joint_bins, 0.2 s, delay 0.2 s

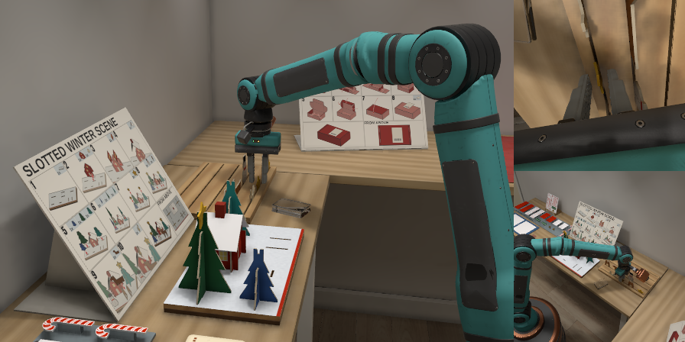R joints 26 13 97 0 71 50, 698 -311 45, 0 0 -100, 97 25 0, 22. Base. Camera 104 933 548, 41 -85 -33, -90 -43 0

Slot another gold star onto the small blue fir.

128 128 128 128 128 128 0 128 128 128
